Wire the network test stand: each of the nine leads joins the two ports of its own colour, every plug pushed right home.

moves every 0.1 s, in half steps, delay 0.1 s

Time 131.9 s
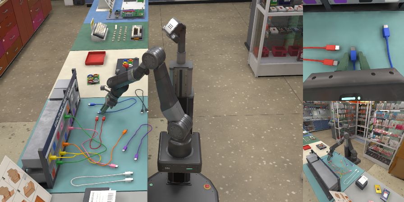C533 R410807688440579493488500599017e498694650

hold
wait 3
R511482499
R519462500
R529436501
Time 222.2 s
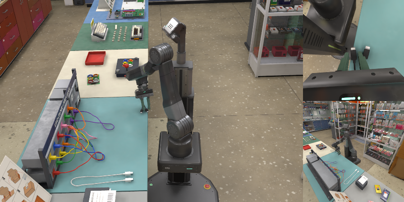C533 R483807692514587453404500472025e508694659

R503498499500500500475
hold
hold
hold
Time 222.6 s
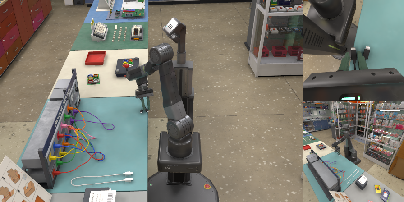C533 R483807692514587453404500472015e508694659

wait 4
R498482506
R496462513500502500500
R495444523500512500500
R491432529500524500500
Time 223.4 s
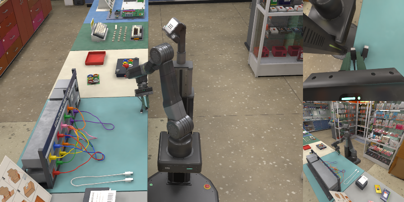C533 R483802694514587452404500473014e510693658

R478428529500534500500
R465430524500538500500
R445446516500538500500
R429462507500538500500
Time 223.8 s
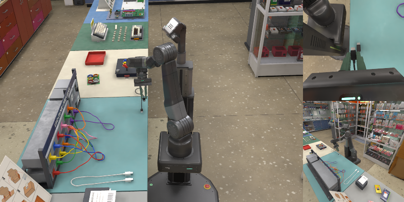C533 R477787700502587451400500498014e513692656

R418480499500540500500
R415490496501540503500
R414496493501540503500
R415498491500540500500
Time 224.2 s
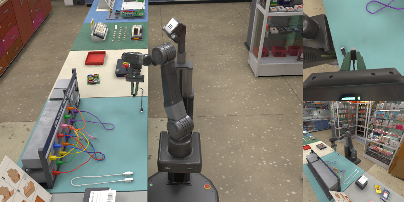C533 R459783701487587453403500526014e510692656

R415498492500540500500
R414496493501538503500
R415496492501538503500
R416496492502540501500
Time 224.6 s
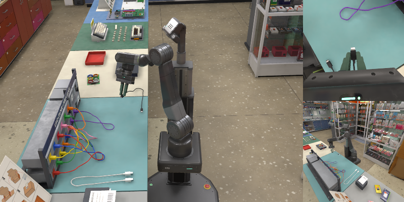C533 R440783699475587458415500552014e506693655

R416496492500540500500
R416496494500540500500
R414496493502540501500
R415496492501540503500
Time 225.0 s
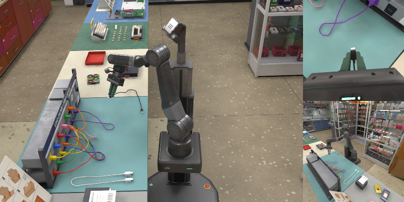C533 R422783698464588467434501575014e501694654

R416494492501538503500
R416496492500538500500
R415498492500540500500
R415502492500540500500
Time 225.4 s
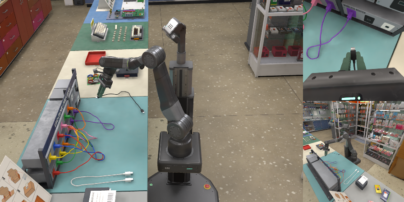C533 R403782697457588479457501591015e495696653

R418510493501540503500
R422522494501538503500
R434538496500538500500
R448550498500534500500
